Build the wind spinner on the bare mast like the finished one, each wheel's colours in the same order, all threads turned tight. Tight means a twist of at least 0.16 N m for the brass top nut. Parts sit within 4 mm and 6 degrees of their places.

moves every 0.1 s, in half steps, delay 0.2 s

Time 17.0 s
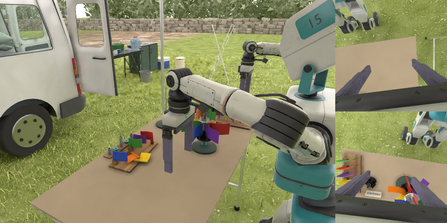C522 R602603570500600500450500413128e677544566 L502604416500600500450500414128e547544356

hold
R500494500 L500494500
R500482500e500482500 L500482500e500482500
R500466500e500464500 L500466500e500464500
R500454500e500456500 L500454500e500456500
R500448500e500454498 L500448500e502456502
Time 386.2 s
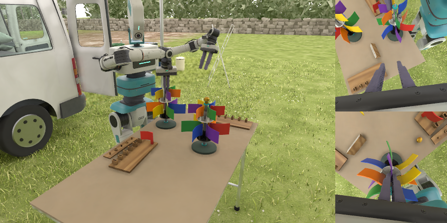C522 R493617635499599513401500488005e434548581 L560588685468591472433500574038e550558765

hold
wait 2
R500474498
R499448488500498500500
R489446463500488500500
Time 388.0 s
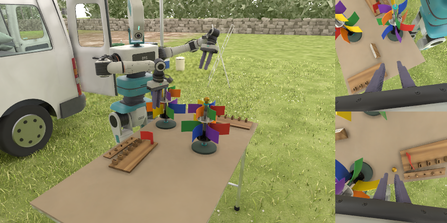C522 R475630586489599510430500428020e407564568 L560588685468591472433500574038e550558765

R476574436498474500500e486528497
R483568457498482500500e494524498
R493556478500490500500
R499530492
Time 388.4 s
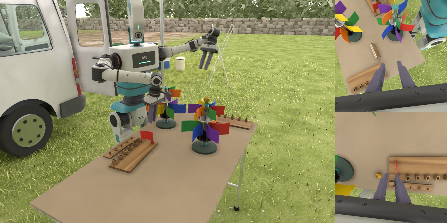C522 R469647571486599508447500415020e404569568 L560588685469591472433500574038e550558765

hold
hold
R500500500
R500504500
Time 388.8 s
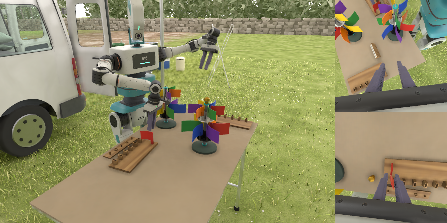C522 R469652570486599508450500413020e405571568 L560588685468591472433500574038e550558765

R500518500
R500536502498500498500
R500542502
R500538500
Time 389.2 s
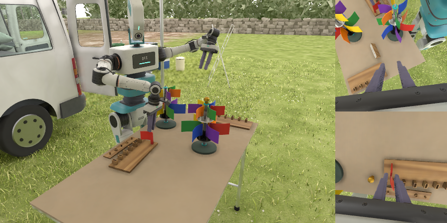C522 R469657570487599507450500414020e405573568 L560588685468591472433500574038e550558765

R500524500
hold
hold
hold
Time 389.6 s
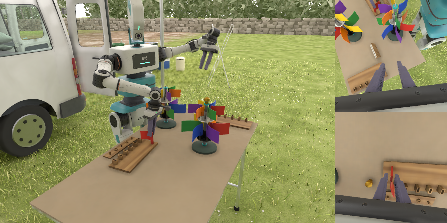C522 R469662570487599507450499414020e405575568 L560588685468591472433500574038e550558765

R500500500500500500480
hold
hold
hold
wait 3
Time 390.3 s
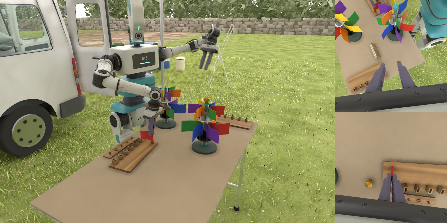C522 R469662570487599507450499414005e405575568 L560588685468591472433500574038e550558765

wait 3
R500472500
R502444502
R503418512500502500500
R504406524500506502500
R509404539502512502500
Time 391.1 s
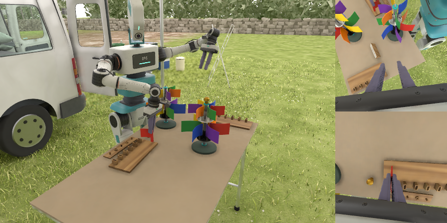C522 R469654570487599507450500414005e404571568 L560588685468591472433500574038e550558765

R514410555502516502500
R514414565500518502500
R515418569500518500500e516460505
R515422573502520500500e519458507
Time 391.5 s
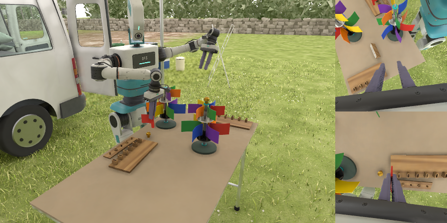C522 R471633580488599508441499419005e405563568 L560588685468591472433500574038e550558765

R517424575502522500500
R517426577502522502500
R517426579502522502500
R519428579502522500500
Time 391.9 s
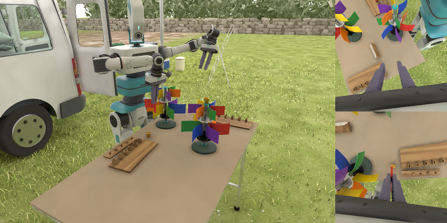C522 R475615596489599510429499429005e411553570 L560588685468591472433500574038e550558765

R517430579502522500500
R518432581502522500500
R520434583502524500500
R522440587502526500500
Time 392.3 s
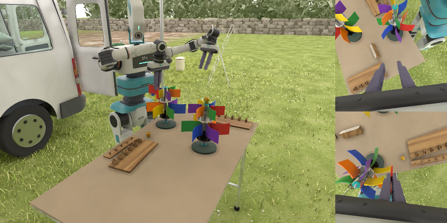C522 R478601612491599512420500441005e417546574 L560588685468591472433500574038e550558765

R522448593502526500500e541450541
R523466597502528500500e541454543
R523486599502530500500e543464543
R522522593502530500500
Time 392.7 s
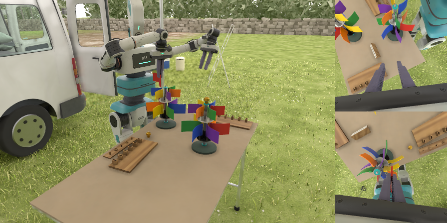C522 R484587634494599514409500459005e428533584 L560588685468591472433500574038e550558765

R520558581502528500500
R520582555502524500500
R518590529502520500500
R512576499502512500500
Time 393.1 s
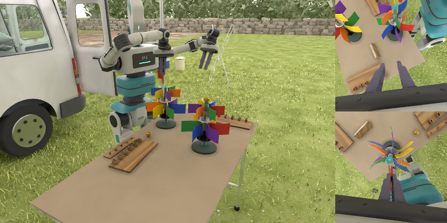C522 R488592652496599515402500478005e436531590 L560588685468591472433500574038e550558765

R508552477502504498500
R505526480
hold
hold
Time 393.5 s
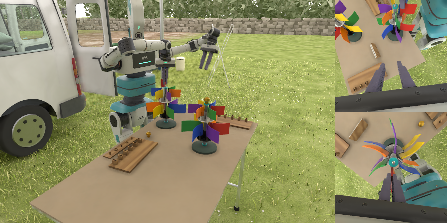C522 R491609653498599517401500488005e439537588 L560588685468591472433500574038e550558765

hold
hold
R498504498502502498500
R498508500502504496500
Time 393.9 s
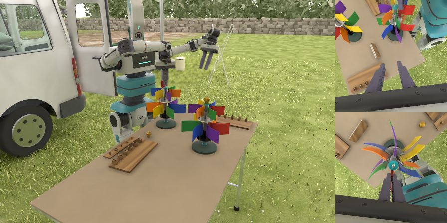C522 R491609652498599517401500488005e439537588 L560588685468591472433500574038e550558765

R500510500502504496500
R502510498
R500510500
R500510500
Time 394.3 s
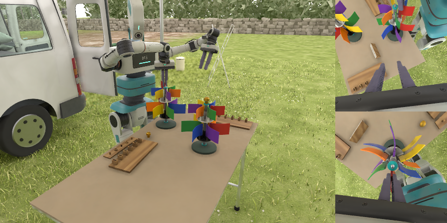C522 R491610652501598518401503490005e438538587 L560588685468591472433500574038e550558765

R500510500
R500512500
R500512500
R500510500
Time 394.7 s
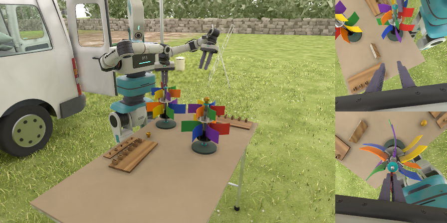C522 R491613652501598518401503490005e438539587 L560588685468591472433500574038e550558765

R500510500
R500510500
R500510500
R500510500
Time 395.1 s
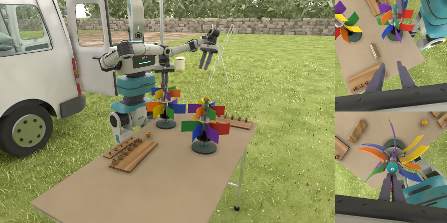C522 R491615652501598518401503490005e438540586 L560588685468591472433500574038e550558765

hold
hold
hold
R500500500500500500515
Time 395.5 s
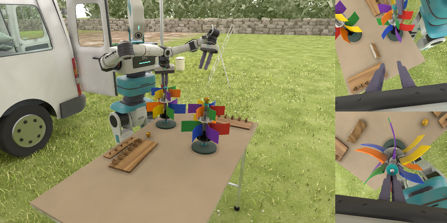C522 R491617652501598518401503490005e439540586 L560588685468591472433500574038e550558765

hold
hold
hold
hold
hold
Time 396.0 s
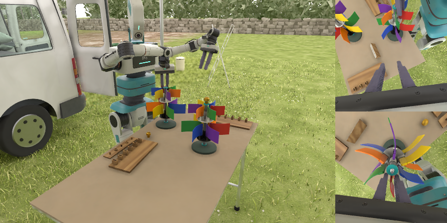C522 R491617652501598518401503490020e439540586 L560588685468591472433500574038e550558765

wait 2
R500474500
R498446496500498500500
R486432475498488500500
R475434452496476500500
R467454434496468498500
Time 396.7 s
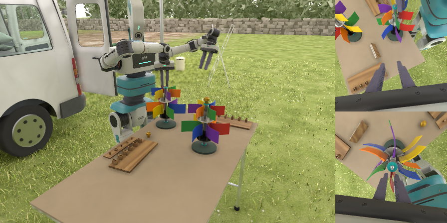C522 R489607650500599517401503486020e435537586 L560588685468591472433500574038e550558765

R461480427496464498500
R459498425496464500500
R461504425496464500500
R461510427496464500500
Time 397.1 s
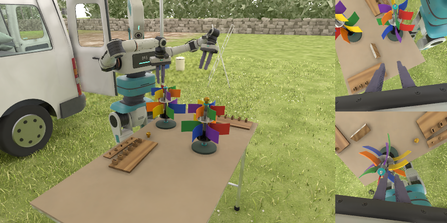C522 R481601634498599514408503461020e424539579 L560588685468591472433500574038e550558765

R463514426496464500500
R465518428494462498500
R465522434494462498500
R468526440496464498500
